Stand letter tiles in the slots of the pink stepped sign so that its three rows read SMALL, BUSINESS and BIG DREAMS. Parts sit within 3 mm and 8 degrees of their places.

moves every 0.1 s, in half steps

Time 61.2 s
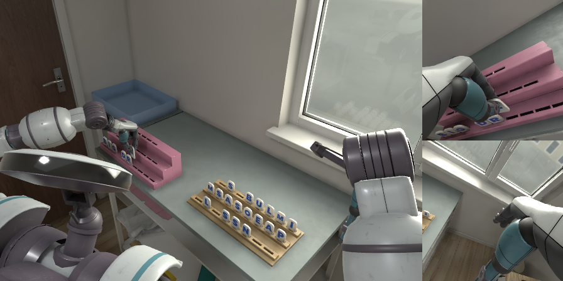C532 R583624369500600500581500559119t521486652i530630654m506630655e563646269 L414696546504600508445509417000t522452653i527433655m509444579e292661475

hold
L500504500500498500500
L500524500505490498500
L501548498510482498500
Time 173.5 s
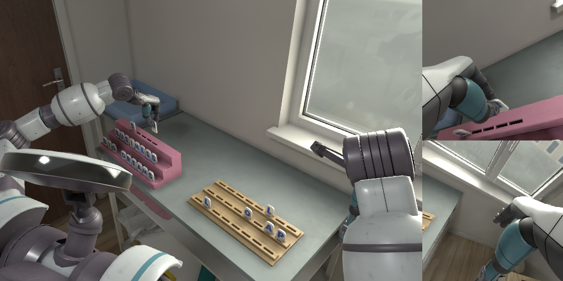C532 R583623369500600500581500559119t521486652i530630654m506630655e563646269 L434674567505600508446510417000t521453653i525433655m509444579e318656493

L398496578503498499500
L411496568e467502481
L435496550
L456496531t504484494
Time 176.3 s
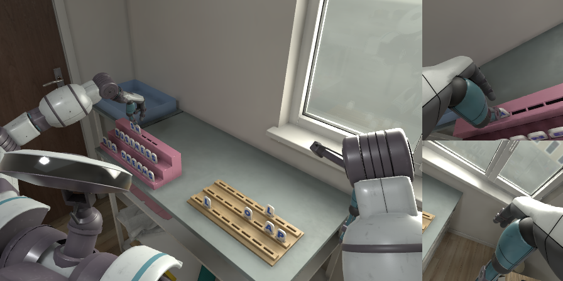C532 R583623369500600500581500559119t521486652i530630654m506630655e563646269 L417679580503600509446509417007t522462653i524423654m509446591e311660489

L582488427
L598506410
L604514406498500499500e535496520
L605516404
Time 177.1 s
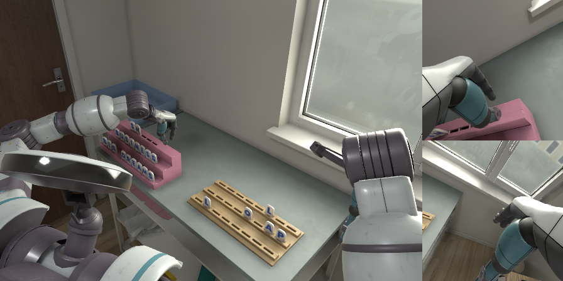C532 R583624369500600500581500559119t521486652i530630654m506630655e563646270 L458683542503600509446509416007t522462653i524422655m509446592e328658498

L604516406e585498531
L604518406e590494528
L605520404e595494526
L605520404e603496523
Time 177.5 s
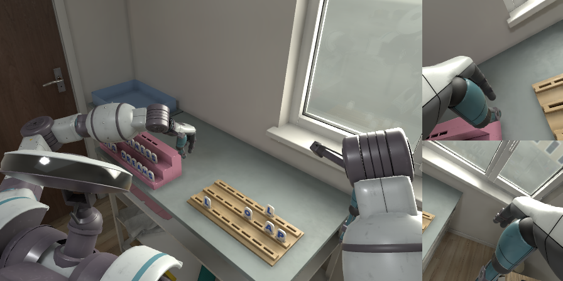C532 R583624369500600500581500559119t521486652i530630654m506630655e563646270 L480687523504600509446509416007t522462653i524422655m509446592e347657504

L605520404e611500520
L604522406501500498500e614500515
L604524406e620502509
L604522406e623502503
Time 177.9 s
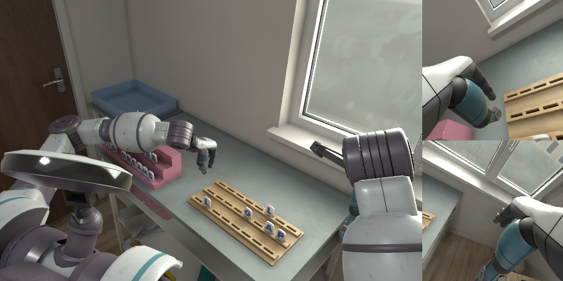C532 R583624369500600500581500559119t521486652i530630654m506630655e563646270 L501691503504599509446510416007t522462653i524422655m509446592e370656507

L604524406e631504496
L604524406e627504490
L604526406e628504482
L604526406e627504475
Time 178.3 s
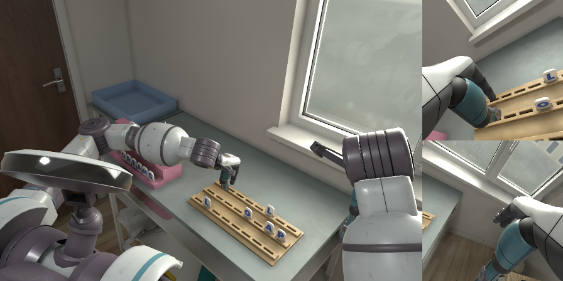C532 R583624369500600500581500559119t521486652i530630654m506630655e563646270 L522696484504599509446510417007t522462653i524422655m509446592e397657505

L603526405e625510469
L603528405e627512459
L602530407e620510454
L596526415e609508451
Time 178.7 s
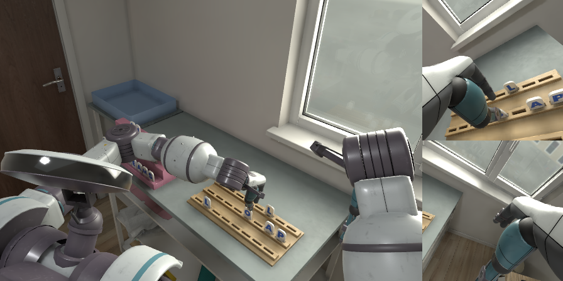C532 R583624370500600500581500559119t521486652i530630654m506630655e563646270 L543702465504600509446510416007t522462653i524422655m509446592e423659496

L584526423499502497500e590492454
L562520444e564470463
L539512465e542472473
L517506486501500498500
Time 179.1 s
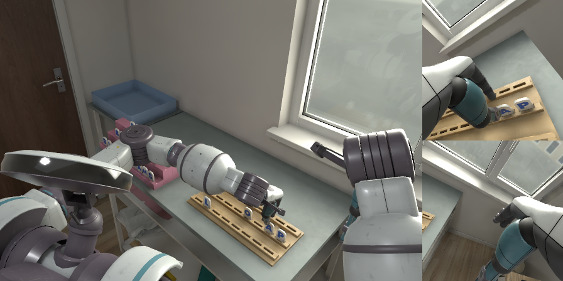C532 R583624369500600500581500559119t521486652i530630654m506630655e563646270 L554706455505599509445510417007t522462653i524422655m509446592e438655488

L504502495
hold
hold
L502520501
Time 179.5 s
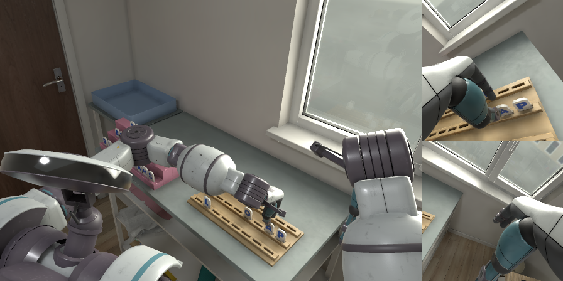C532 R583624370500600500581500559119t521486652i530630654m506630655e563646269 L555706454505599509445511417007t522462653i524422655m509446592e439655487

L502538501t500499500
L502546501t499496500i500504500
L499536502e499516502
L500522500t500496500e497506503
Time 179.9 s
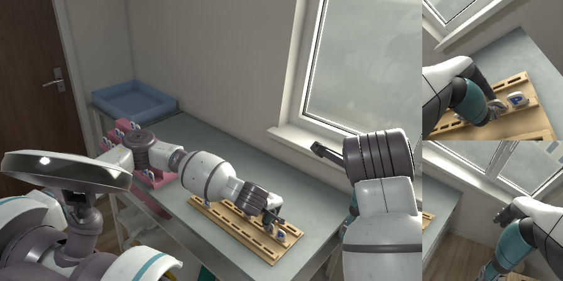C532 R583624369500600500581500559119t521486652i530630654m506630655e563646269 L555714454505599509445510417002t521459653i524426655m509446592e439660488

L500508500t500497500i500504500
Lt500497500i500504500
Lt500497500i500504500
Lt500497500i500505500
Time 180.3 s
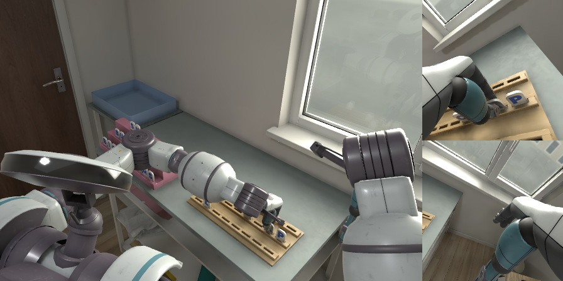C532 R583624369500600500581500559119t521486652i530630654m506630655e563646270 L555715454505599509445511417000t521455653i524430655m509446592e439660488

L500496500t500497500
L500482500t500501500i500501500
L500462500t501494498i501506497m500500499
L497432501t501487496i502512495m500500496e496462500
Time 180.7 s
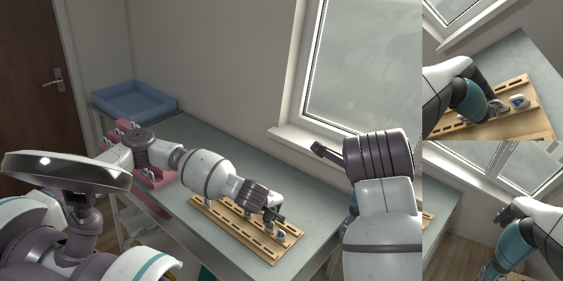C532 R583624369500600500581500559119t521486652i530630654m506630655e563646270 L555710454505599509445510417000t521454653i525432654m509446592e439658488

L494412504t502483494i503516494e494448499
L481408518m500500496e475426507
L461426535m500500496e451422518
L432446562m500500496e419442535
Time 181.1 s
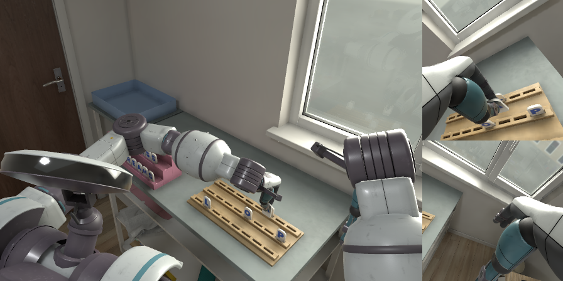C532 R583624369500600500581500559119t521486652i530630654m506630655e563646269 L552694458506599509445511417000t521453652i525432655m509446587e434645489

L408464580m500500496e391476550
L397474595m500500496e376494553
L395478596e373498547
L396476594m500500496e373512541
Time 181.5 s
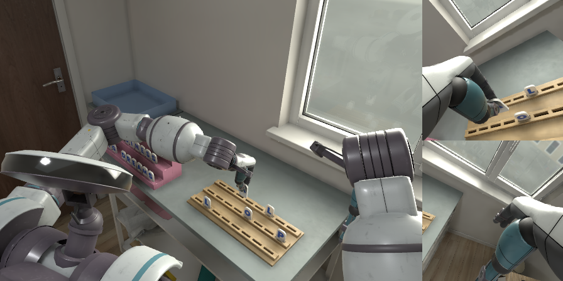C532 R583624370500600500581500559119t521486652i530630654m506630655e563647270 L529687478506599509445511417000t521453652i525433655m509446582e410642499

L395478591
L396482594
L395482596m500498499e370508518
L395482596e372504509
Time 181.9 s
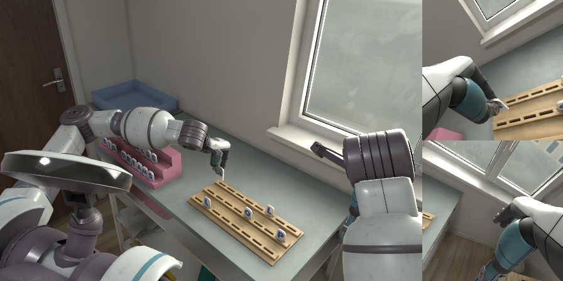C532 R583624370500600500581500559119t521486652i530630654m506630655e563647269 L508683497506599509445511417000t521453652i525433655m509445579e384645505

L396480594e375506502
L396482592e375506496
L395484591e382510490
L394484593e385510485
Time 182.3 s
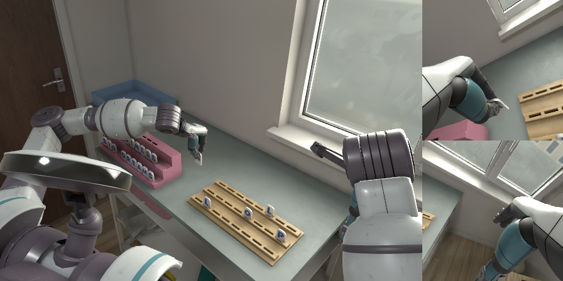C532 R583624369500600500581500559119t521486652i530630654m506630655e563646269 L486680516505599509445510417000t521453652i525433655m509444579e358646505

L395484596e389512480
L397484597e399508476
L396488594500498500500e406516474
L396488594e408512471
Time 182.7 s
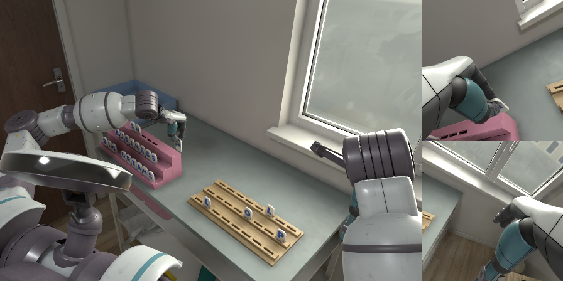C532 R583624369500600500581500559119t521486652i530630654m506630655e563646269 L465677536505599509446510417000t521453652i525433655m509444579e337649500

L394490593e415514469
L395488596e424510469
L395488596e430512470
Re498496499 L396488594e441510470
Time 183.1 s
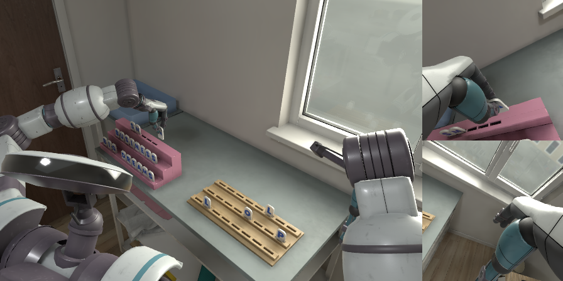C532 R583624369500600500581500559119t521486652i530630654m506630655e563647270 L443675555505599509446510417000t521453652i525433655m509444579e321651494

L396490592e448508473
L403488587
L414496576
L438496556
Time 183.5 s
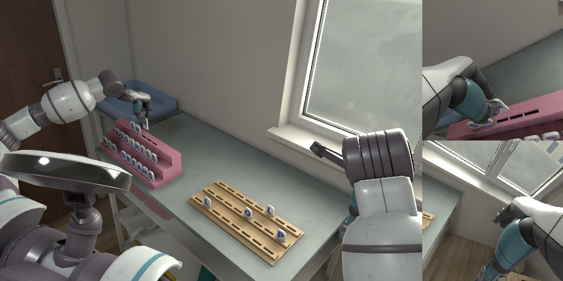C532 R582623369500600500581500559119t521486652i530630654m506630655e563646269 L424673572505600508446510417000t521453652i525433655m509444579e313653490

L460498537
L481498518t503485495
hold
hold
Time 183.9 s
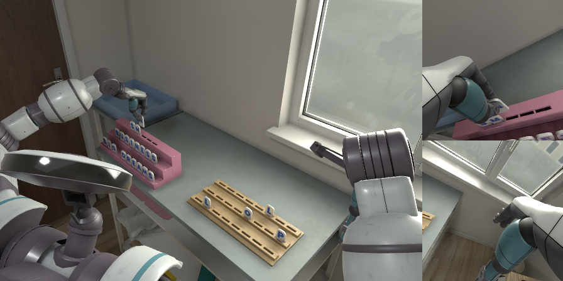C532 R583624369500600500581500559119t521486652i530630654m506630655e563646269 L421673575505599509446510417000t522453652i525433655m509444579e311654489

hold
L500500500
hold
L500512500
L502536501503498499500e493510497
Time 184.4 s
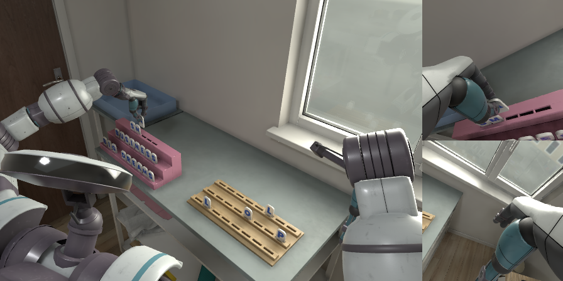C532 R583624369500600500581500559119t521486652i530630654m506630655e563646269 L421674575505599509446510416000t522453652i525433655m509444579e311654489

L504556502e491514496
Re500498500 L502560501e489516495
L500550500
L498538499
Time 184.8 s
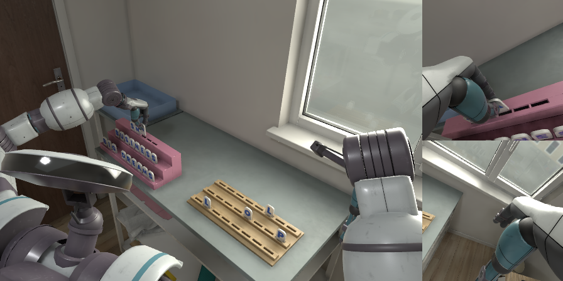C532 R583623370500600500581500559119t521486652i530630654m506630655e563646270 L421685576505599510447511416000t522453652i525433655m509444579e309657488

L498532499t502492498i501508497
L502526501t500499500i500501500
L502520501t500501500i500499500
L501510498
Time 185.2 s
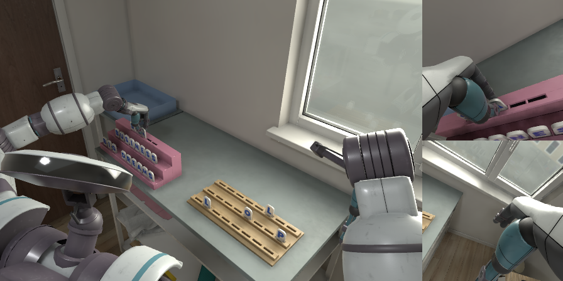C532 R583624370500600500581500559119t521486652i530630654m506630655e563646269 L421690576505599510447511416000t521455653i525431655m509444579e309660488

Lt500501499i500499499
hold
Lt500504500i499496500
Lt500504500i499495500
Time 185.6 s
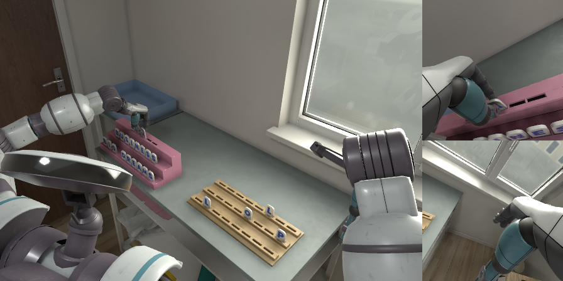C532 R583624369500600500581500559119t521486652i530630654m506630655e563646269 L421690575505599510447511416000t521456652i525430654m509444579e308660488

L502488501m500501502
L500466500m500499505
L505446493t500502501i499496501m500500506
L517436481t500502501m500503507e509470504
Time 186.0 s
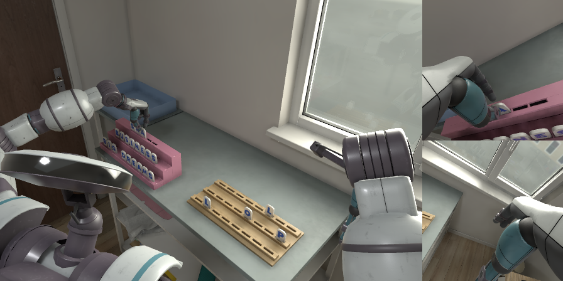C532 R583623369500600500581500559119t521486652i530630654m506630655e563646269 L422683575506599510447512416006t521460653i524424655m509444584e309658488

L539448456t500502501m500502508e516476509
Re502502501 L564472428i500499500e519482512
L583502405m500499504e528496516
Re498496495 L593508397m500499503e531490520
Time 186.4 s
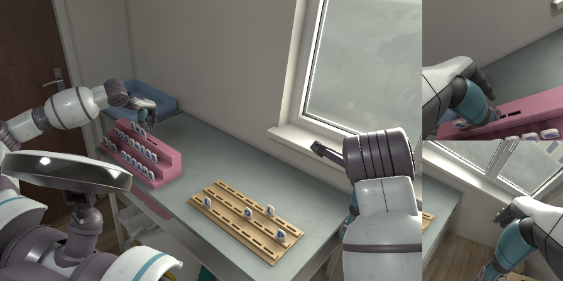C532 R583624369500600500581500559119t521486652i530630654m506630655e563647270 L435678559506599510447512416007t521462653i524422655m509446591e313654490

L591524391e541496522
L593520392e546494524
L593528392497502501500e555498528
L595528393e567496531
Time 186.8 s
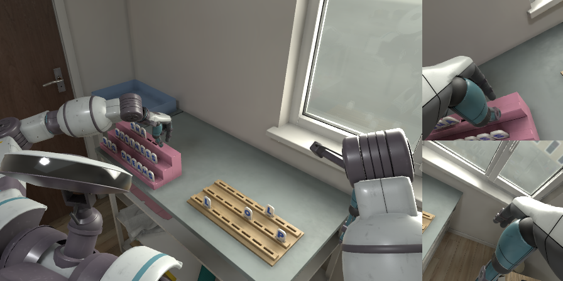C532 R583624369500600500581500559119t521486652i530630654m506630655e563647270 L452682540505599510447512416008t521462653i524422655m509445593e322654495

L594530395e573498532
L592538394e584502532
L589542397e591506531
L589548397e594508530
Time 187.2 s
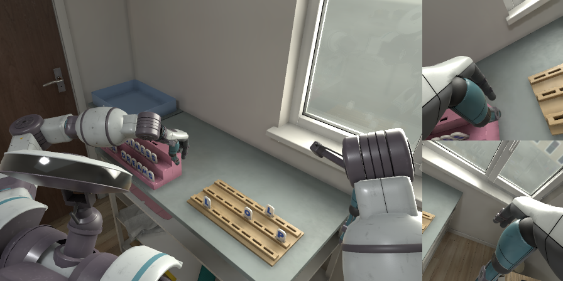C532 R583624369500600500581500559119t521486652i530630654m506630655e563646270 L473691516505599510446511416008t521462653i524422655m509445593e339654501

L588550399497502501500e602510527
L590552399e610512524
L585548404e609516519
L577548409e605518513
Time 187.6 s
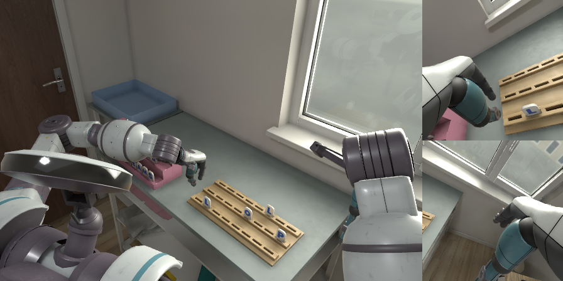C532 R583624369500600500581500559119t521486652i530630654m506630655e563646270 L489700498505599509446510417008t521462653i524422655m509445593e361656506

L562538427e588516508
L544526449e564512504
L524516471e537508501
L509506489
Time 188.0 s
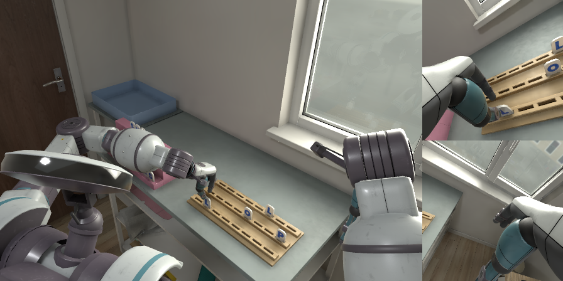C532 R583624369500600500581500559119t521486652i530630654m506630655e563647270 L499706486505599509446510417008t521462653i524422655m509445593e375659507

hold
hold
hold
L500520500
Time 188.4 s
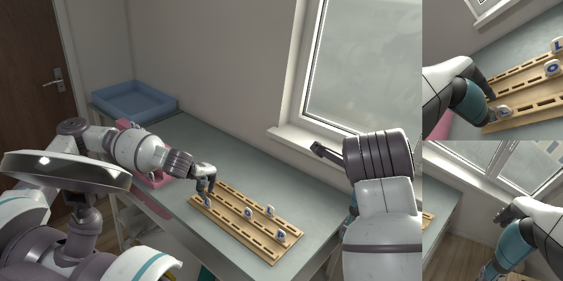C532 R583624369500600500581500559119t521486652i530630654m506630655e563646270 L499706486505599509445510417008t521462653i524422655m509445593e376659507

L500540500t500497500i500502500
L500548500t500494500i500506500
L500536500e497518501
L500522500t500495500i501506500e497508501
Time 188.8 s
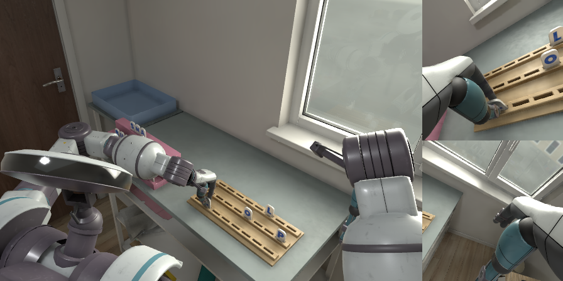C532 R583624370500600500581500559119t521486652i530630654m506630655e563646270 L499715486505599509445510417000t521456653i524427655m509445593e376664507

Lt500495500i501506500e497500501
Lt500495500i501506500
Lt500495500i501506500
Lt501494498i501507498m500500499
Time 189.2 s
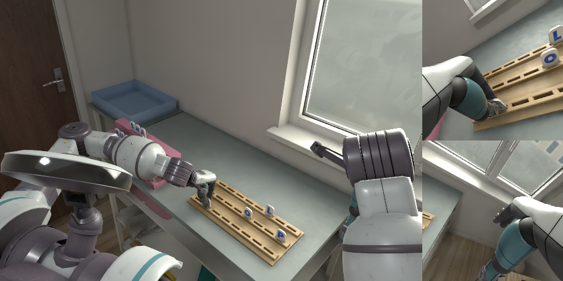C532 R583624369500600500581500559119t521486652i530630654m506630655e563647270 L499715486505599509445510417000t521454654i525431656m509445593e375664507

L500498500t501488495i502513495m500501496
L500486500t502482493i503518492
L497466503m500500496
L491444511t502481493i503518493m500500496
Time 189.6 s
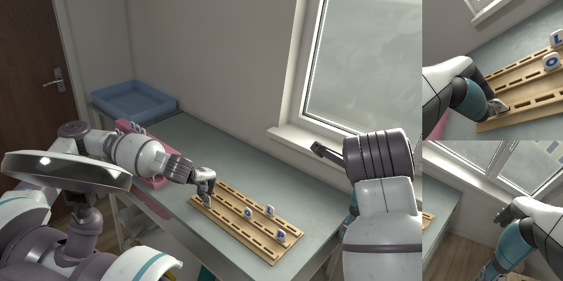C532 R583624369500600500581500559119t521486652i530630654m506630655e563647270 L498710486505599509445510417000t521453653i525433655m509446588e375662507

L479430523m500500496e468460499
L459426550m500500496e438460497
L438428573e409468493
L425434587t503482494m500500496e394476489
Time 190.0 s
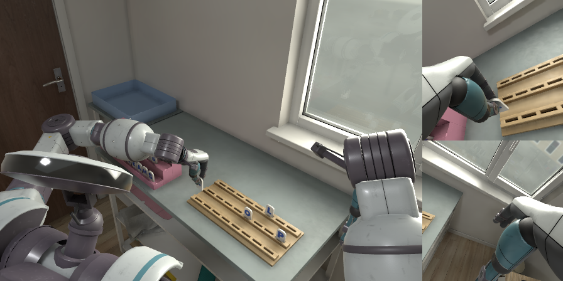C532 R583624369500600500581500559119t521486652i530630654m506630655e563647270 L489696497505599509445510417000t521452653i525432655m509446584e364655506

L421438590e396476483
L421440590m500500496e400484480
L421440592e407486477
L420444594e413488475
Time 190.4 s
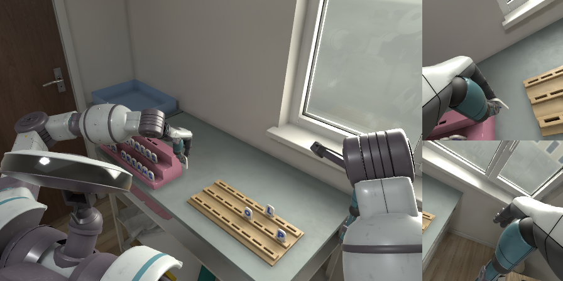C532 R583624369500600500581500559119t521486652i530630654m506630655e563647270 L473683516505599509445510417000t521452653i525432655m509446580e344651503

L419448596m500499499e420490474
L416460597e422498473
L416470598501500498500e425506472
L415480600e431510472
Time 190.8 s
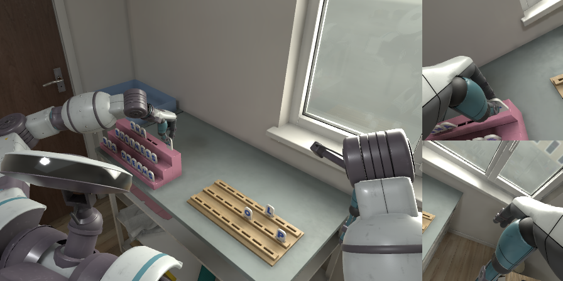C532 R583624369500600500581500559119t521486652i530630654m506630655e563647270 L458676533505599509445510417000t521452653i525432655m509445579e328651497

Re498496499 L414486602e441508474
L414488602502498501500e449508476
L413490599e459510480
Re500500500 L421494590e464508482
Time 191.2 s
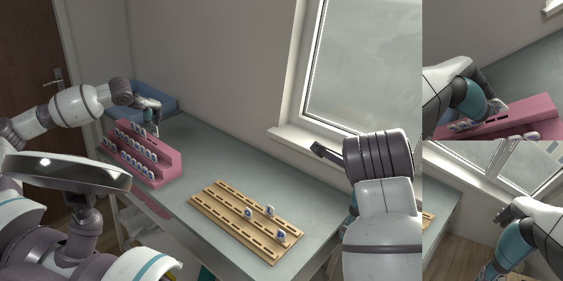C532 R582624369500600500581500559119t521486652i530630654m506630655e563647270 L438673556505599509446510417000t521452653i525432655m509445579e317652492

L433496580e475508487
L452492560e484502491
L466502538e488502493
Re499496497 L486496518e495498496
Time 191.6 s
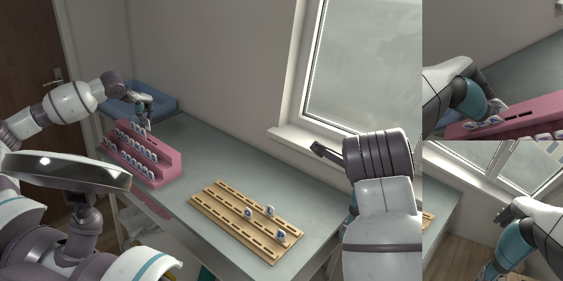C532 R583623370500600500581500559119t521486652i530630654m506630655e563646270 L429673568505599509446510417000t521452653i525432655m509445579e313653490

hold
L500502500
hold
hold
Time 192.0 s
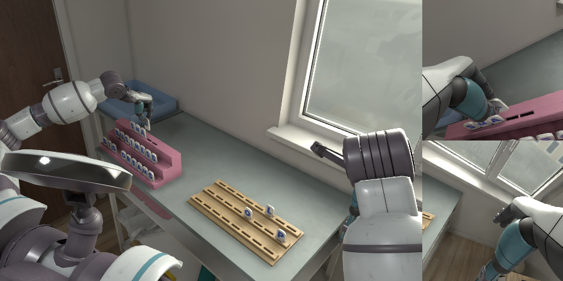C532 R583624370500600500581500559119t521486652i530630654m506630655e563646270 L428673568505599509446510417000t521452653i525432655m509445579e313653490

hold
L503524499
L504550500499498502500
L503564499
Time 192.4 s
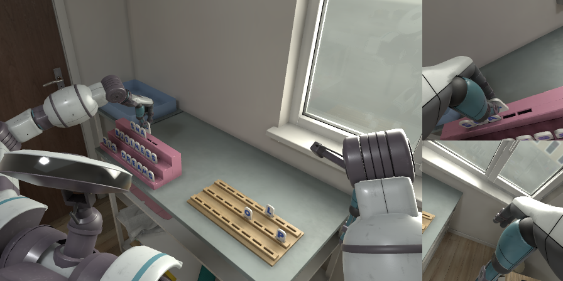C532 R583624369500600500581500559119t521486652i530630654m506630655e563646270 L429679568504600509447510416000t521452653i525432655m509445579e313655490

L500558500
L500546500
L500534500t503487496i503514495
L501526498t501495499i501505499e498504499
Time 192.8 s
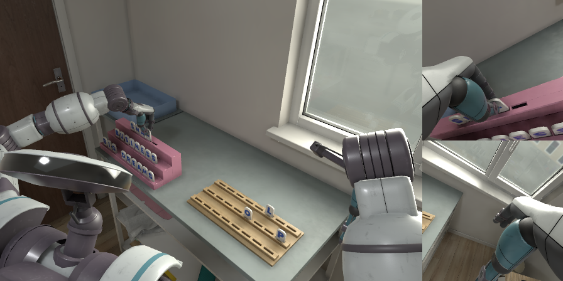C532 R583623369500600500581500559119t521486652i530630654m506630655e563646270 L429687568504600509447510416000t521452653i525432655m509445579e312659490

L500526500t500501500i500499500e496504498
Le500502500
L500506500
Lt500501500i500499500
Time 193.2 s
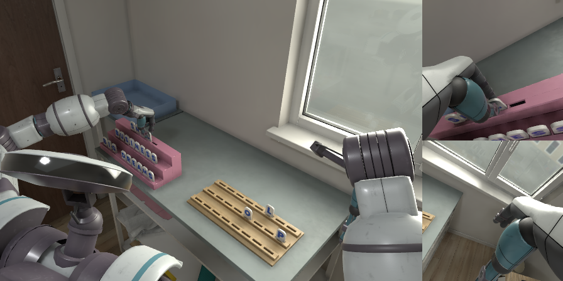C532 R583624369500600500581500559119t521486652i530630654m506630655e563646270 L429690568504600509447510416000t521454653i525430655m509445579e311659489

Lt500503500i499497500
Lt500507499i499493499m500501504
L500496500m500501508
L500478500t500503500i499496500m500501505
